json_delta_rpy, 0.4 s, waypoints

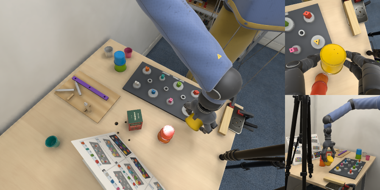R 564 -375 122, -11 21 -97, 76 65 6, 67, tips 0 -45 176, 15 44 178, -15 44 178. Base. Camera 831 -669 783, -49 4 -87, -4 100 7

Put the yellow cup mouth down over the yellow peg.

{"arm": {"position": {"x": -47.9, "y": -6.0, "z": 10.1}, "rotation": {"roll": 19.7, "pitch": 14.7, "yaw": -3.0}, "grip": 0.35, "thumb": {"thumb_x": 0.0, "thumb_y": 8.4, "thumb_z": -1.6}, "index": {"index_x": 0.0, "index_y": -7.6, "index_z": -0.9}, "middle": {"middle_x": 0.0, "middle_y": -7.5, "middle_z": -0.9}}, "base": {"forward": 0.0, "left": -0.1, "turn_left": 0.0}}
